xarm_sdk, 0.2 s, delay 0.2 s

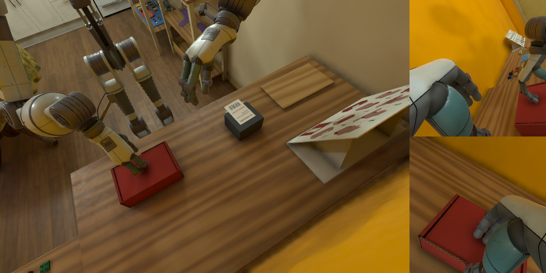R 546 -92 99, -12 16 -98, 99 6 -12, 50, tips 21 22 153, 30 94 154, 6 93 154. L 601 169 317, 21 -37 -90, -44 79 -43, 55, tips 21 -20 153, 30 -96 155, 6 -96 155. Base. Camera 952 35 688, -49 18 -85, 50 86 -11
right.set_servo_cartesian([545.8, -91.6, 99.3, -173.2, -9.3, 92.1])
right.set_gripper_position(360)
right.move_thumb(21.4, 22.3, 153.5)
right.move_index(29.9, 93.6, 154.4)
right.move_middle(6.1, 92.6, 154.4)
left.set_servo_cartesian([601.4, 169.0, 316.7, -154.8, 0.4, -151.0])
left.set_gripper_position(396)
left.move_thumb(21.3, -19.9, 153.5)
left.move_index(29.8, -95.6, 154.8)
left.move_middle(6.3, -95.7, 154.7)
base.move(0.0, 0.0, 0.0)

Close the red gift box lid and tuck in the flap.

right.set_servo_cartesian([542.0, -90.9, 86.5, -169.4, -9.6, 91.5])
right.set_gripper_position(367)
right.move_thumb(21.6, 22.1, 153.5)
right.move_index(29.8, 93.7, 154.4)
right.move_middle(5.0, 94.4, 155.8)
left.set_servo_cartesian([602.1, 168.9, 315.6, -154.8, 0.3, -151.0])
left.set_gripper_position(394)
left.move_thumb(21.2, -19.3, 153.5)
left.move_index(29.8, -95.7, 154.8)
base.move(-0.1, 0.0, 0.0)
